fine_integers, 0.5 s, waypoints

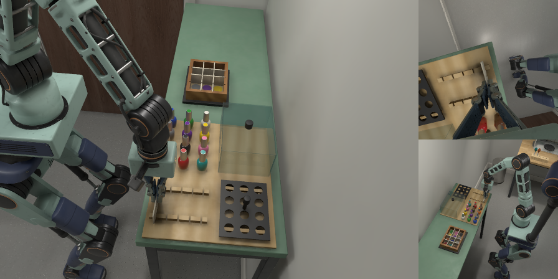R 380 -201 48, 0 0 -100, -100 1 0, 2. Camera 482 -634 779, 2 65 -76, 100 5 7
38024,-20068,4835,22062,-22323,20,156

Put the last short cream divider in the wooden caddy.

38804,-16791,12351,23203,-21175,33,78
